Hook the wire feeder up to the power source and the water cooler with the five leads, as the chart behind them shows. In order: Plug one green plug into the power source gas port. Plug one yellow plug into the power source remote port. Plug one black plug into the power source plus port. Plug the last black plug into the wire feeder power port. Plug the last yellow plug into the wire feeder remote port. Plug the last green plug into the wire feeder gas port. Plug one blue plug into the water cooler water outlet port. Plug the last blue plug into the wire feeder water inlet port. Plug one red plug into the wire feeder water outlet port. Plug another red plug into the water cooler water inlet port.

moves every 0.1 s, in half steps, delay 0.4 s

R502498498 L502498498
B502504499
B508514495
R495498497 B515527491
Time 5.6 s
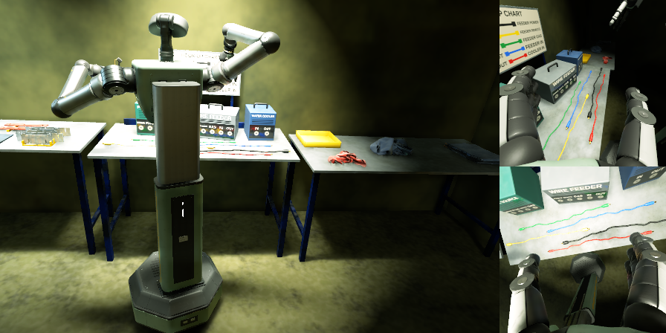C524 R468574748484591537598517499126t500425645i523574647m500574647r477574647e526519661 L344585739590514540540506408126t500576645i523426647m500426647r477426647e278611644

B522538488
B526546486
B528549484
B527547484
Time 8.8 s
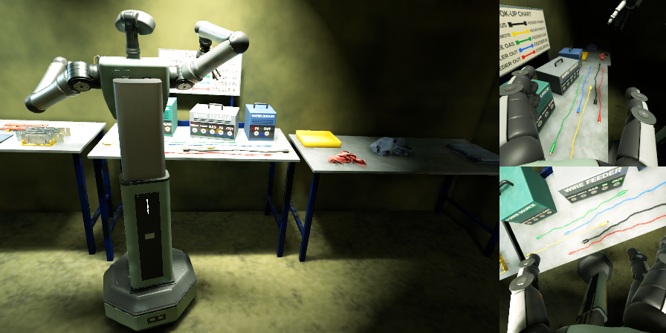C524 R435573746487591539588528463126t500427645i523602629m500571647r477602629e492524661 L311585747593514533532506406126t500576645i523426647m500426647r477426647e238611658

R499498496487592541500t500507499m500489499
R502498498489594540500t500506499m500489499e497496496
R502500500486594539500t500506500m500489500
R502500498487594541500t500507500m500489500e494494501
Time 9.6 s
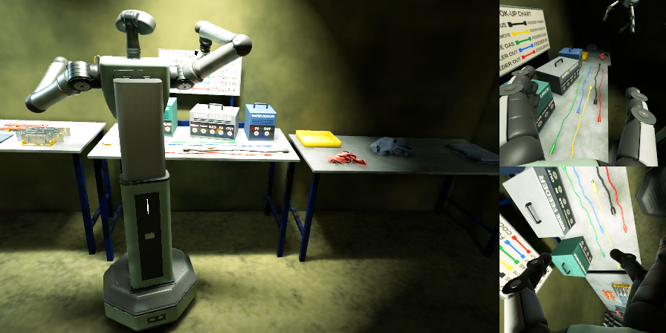C524 R436574747487592538455529415083t500445645i523602629m500545647r477602629e493525662 L312585747593514533532506405126t500576645i523426647m500426647r477426647e238611658

R502500498492556524500t500509500m500494500
R501500496497520509500t500509500m500495500
R499498496t500510500m500496500
Rt500511500
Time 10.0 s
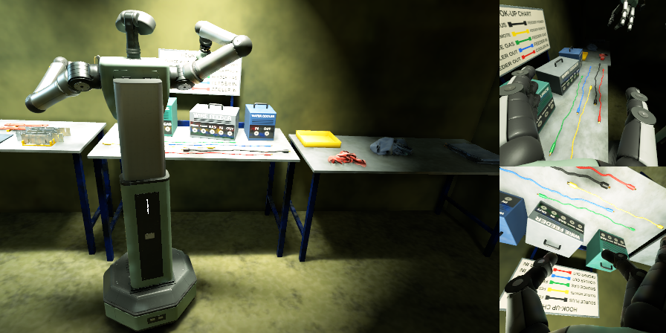C524 R435573747487591538410505457063t500453645i523602629m500534646r477602629e493525663 L311585747593514533532506406126t500576645i523426647m500426647r477426647e238611658

Rt500505500m500499500
Rt500507499i500498502m500488497r500498502
R500500502500500502500t500501500i500501500m500499500r500501500
R497504507499504504500t500504500
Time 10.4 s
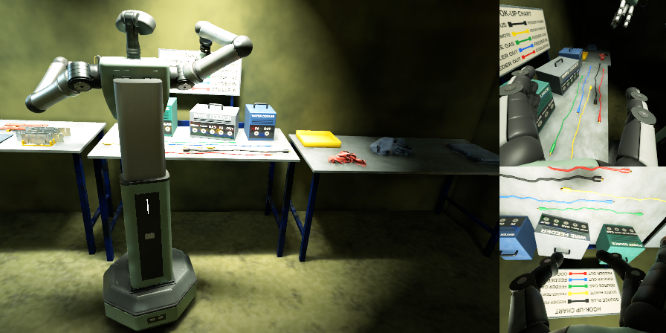C524 R435573746487591538404498472044t500465645i523602629m500526646r477602629e494526664 L312585747593514533532506405126t500576645i523426647m500426647r477426647e238611658

R494508513499506508500t500506499i500499501m500496499r500499501
R489510522498508512500t500513497i500496503m500484495r500496503
R489514528498510514500t500502500i500501499m500503501r500501499e515520544
R485520533497514517500i500503497r500503497e519528556
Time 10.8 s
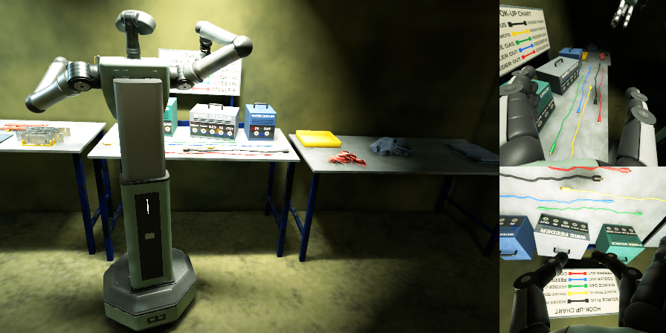C524 R435574747486591538404497473036t500469645i523603629m500523646r477603629e494526665 L312585747593514533532506405126t500576645i523426647m500426647r477426647e238611658

R480524538495516521500i500503498r500503498e520534560
R475528543494518523500i500504496r500504496e519538566
R471536545492520526500i500503497r500503497e516544572
R467542546490524526500i500502498r500502498e513552577
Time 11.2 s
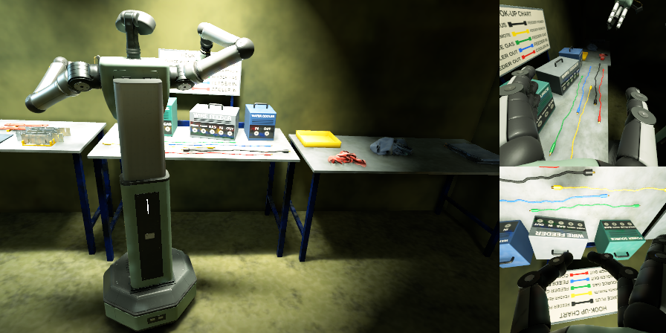C524 R432577754479590538403486481028t500475644i523599632m500521646r477599632e497530673 L311585747593514533532506406126t500576645i523426647m500426647r477426647e238611658

R461548547488526526500e510558582
R455554546485526529500e504566583
R449560545483528529500e498570584
R444564542480530528500e491574583
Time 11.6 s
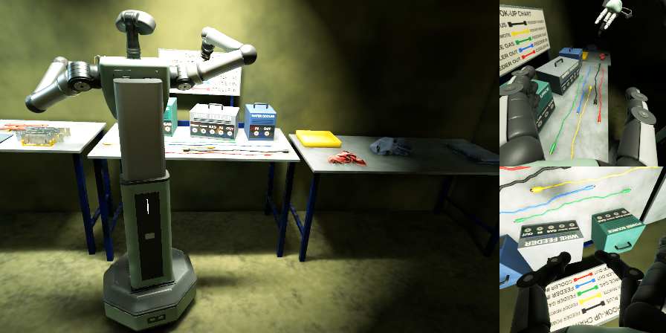C524 R425585764468588536406467498035t500473645i523602629m500525647r477602629e501540689 L312585747593514533532506406126t500576645i523426647m500426647r477426647e238611658

R439570537478530526500e485580582
R432576530476530526500e477584579
R429580524474530525500
R426580516473530521500
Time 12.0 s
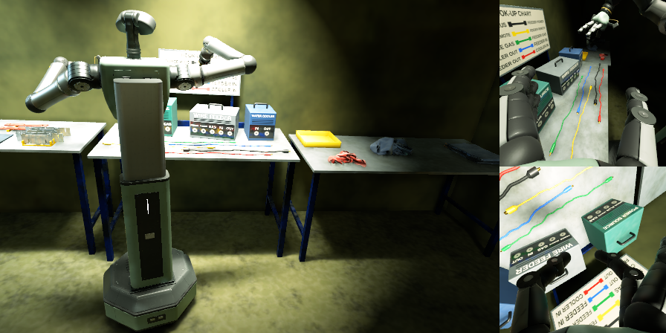C524 R414598775457585531417450523035t500473645i523603629m500525647r477603629e501555707 L312585747593515533532506406126t500576645i523426647m500426647r477426647e238611658

R424580509473530519500
R421578501472528517500
R422574493472526515500
R423570487474524514500
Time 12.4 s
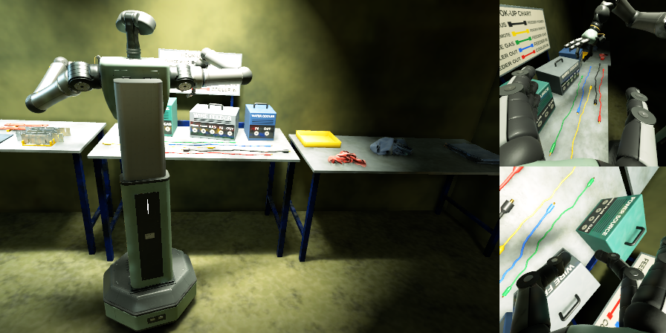C524 R399615781449582525435444551035t500473645i523603629m500525647r477603629e495573722 L312585747593515533532506406126t500576645i523426647m500426647r477426647e238611658

R428566482476524512500
R432558479477522508500e448570527
R438550478481518507500e449564521
R443544475483514507500e456554513
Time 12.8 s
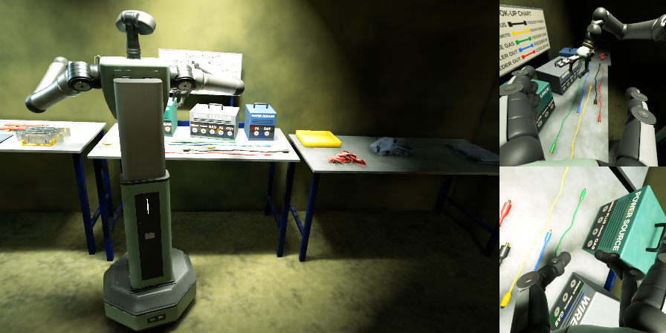C524 R383630780444581519452450572035t500473645i523603629m500525647r477603629e487586731 L312585747593515533532506405126t500576645i523426647m500426647r477426647e238611658

R451538476485512505500
R460528480487512504500
R471520483490508502500
R480514487494506501500
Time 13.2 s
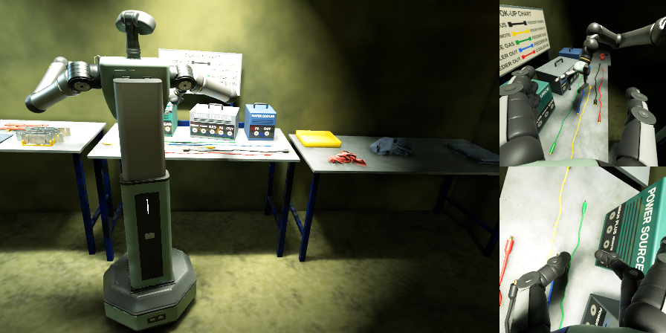C524 R367644775441580513468462587035t500473645i523603629m500525647r477603629e475603737 L311585747593514533532506405126t500576645i523426647m500426647r477426647e238611658

R488506492
hold
hold
hold
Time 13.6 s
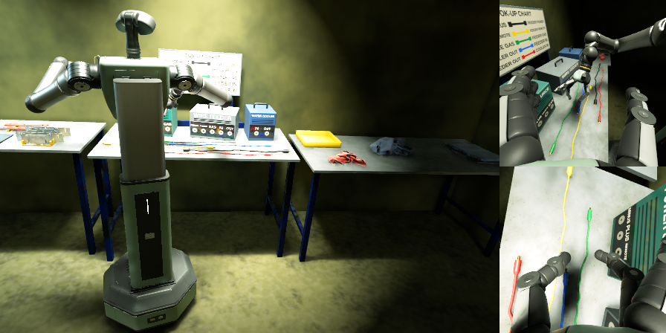C524 R360649772440580511474468591035t500473645i523603629m500525647r477603629e469609738 L311585747593514533532506405126t500576645i523426647m500426647r477426647e238611658

hold
hold
R501498496
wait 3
R497500496498500500500
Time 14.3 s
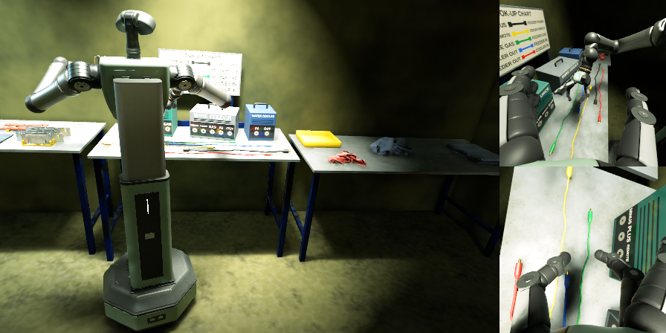C524 R359649772440580511475469591035t500473645i523603629m500525647r477603629e469609738 L311585747593514533532506405126t500576645i523426647m500426647r477426647e238611658

R486508490494504501500
R468520479488508504500e468534501
R448532466483512505500e449552500
R432540457478516504500e437558498
R422542446476518504500e426562494
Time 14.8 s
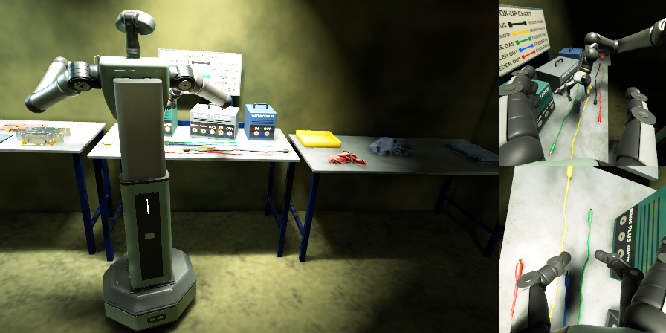C524 R359649771440580510475470592035t500473645i523603629m500525647r477603629e468610739 L312585747593514533532506405126t500576645i523426647m500426647r477426647e238611658

R421538438476520504500e425564486
R427532439476518504500e429556486
R440524447480514501500e439544486
R462514464488510500500e458528489
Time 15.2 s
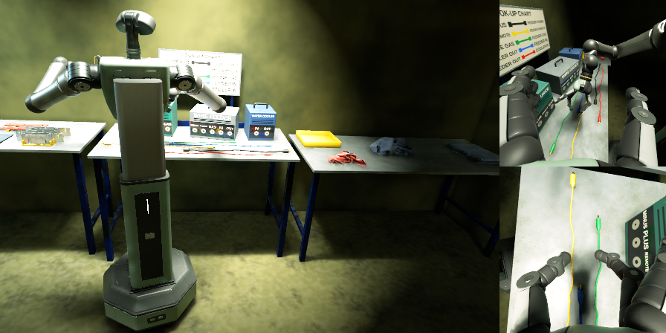C524 R346657764439579505485483597035t500473645i523603629m500525647r477603629e455622738 L312584747593514533532506406126t500576645i523426647m500426647r477426647e238611658

R481506481494504501500
R495500493
R502498498
hold
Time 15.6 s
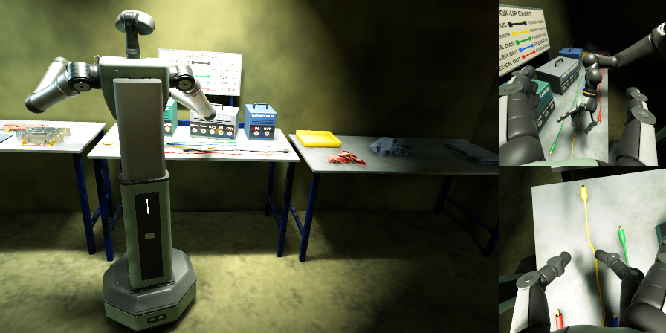C524 R332663752438578500497498600035t500473645i523603629m500525647r477603629e443632735 L311585747593514533532506405126t500576645i523426647m500426647r477426647e238611658

hold
R499514533e507482517
R495532568e502478522
R495538582e488488516
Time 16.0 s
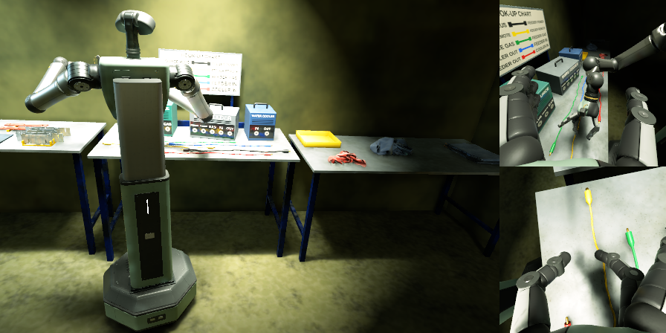C524 R330664751437578499498500600035t500473645i523603629m500525647r477603629e442633734 L311585747593514533532506405126t500576645i523426647m500426647r477426647e238611658

R495540578e480494513
R493538578
R495538578502502500500
R495536578
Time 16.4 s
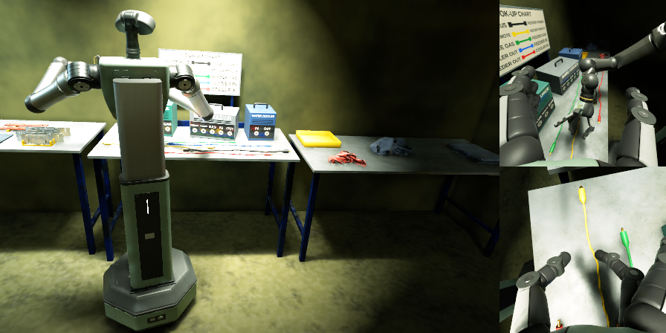C524 R329668760437578498498500600035t500473645i523603629m500525647r477603629e441630738 L311585747593514533532506406126t500576645i523426647m500426647r477426647e238611658

R495534570
R497522545
hold
hold
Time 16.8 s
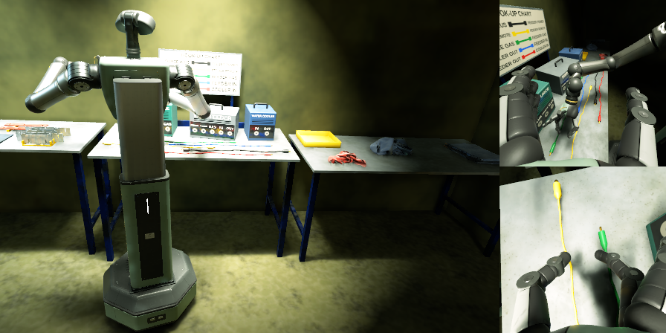C524 R327677778437578499498500600035t500473645i523603629m500525647r477603629e435628741 L311585747593514533532506406126t500576645i523426647m500426647r477426647e238611658

hold
hold
hold
R482526501498492500500
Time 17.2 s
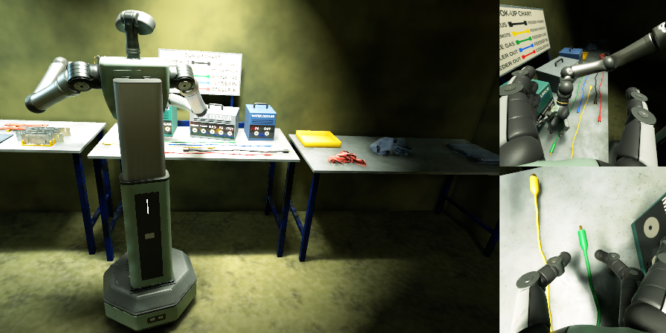C524 R326681786437578499498500600035t500473645i523603629m500525647r477603629e432627743 L311585747593514533532506405126t500576645i523426647m500426647r477426647e238611657

R466552502496482501500
R465558500496482501500
R478552500500490500500
R491540497500496502500
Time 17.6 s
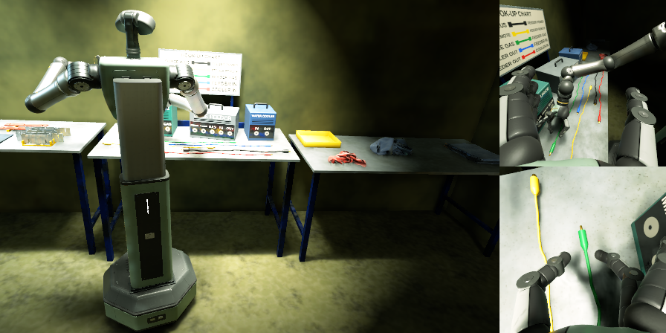C524 R326682786437578499498500600035t500473645i523603629m500525647r477603629e430627743 L311585747593514533532506406126t500576645i523426647m500426647r477426647e238611658

R501528496500498502500
R506520497
R502516498
Rm500501500
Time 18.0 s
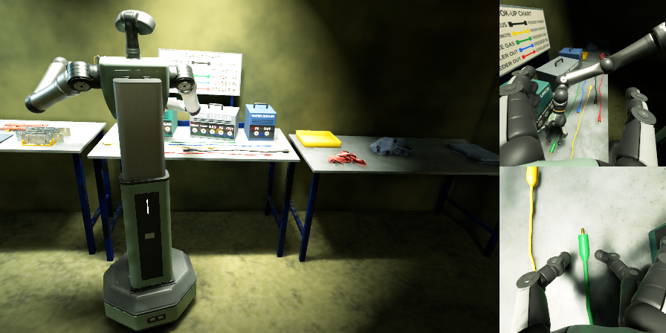C524 R319694786438578490487502599035t500473645i523603629m500525647r477603629e420626744 L311585747593514533532506405126t500576645i523426647m500426647r477426647e238611658

hold
Rm500502501
hold
Rt500501501m500500501
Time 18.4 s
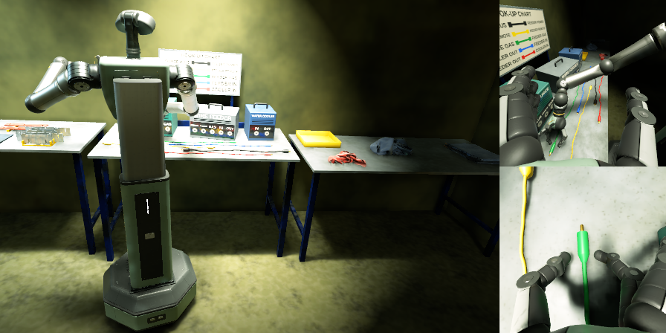C524 R319697786437577490487501599034t500473645i523603629m500524646r477603629e419626744 L312584747593514533532506406126t500576645i523426647m500426647r477426647e238611657

R503504495t500504501m500497501
R503496495
Rt500505500m500495500
Rt500506500m500495500
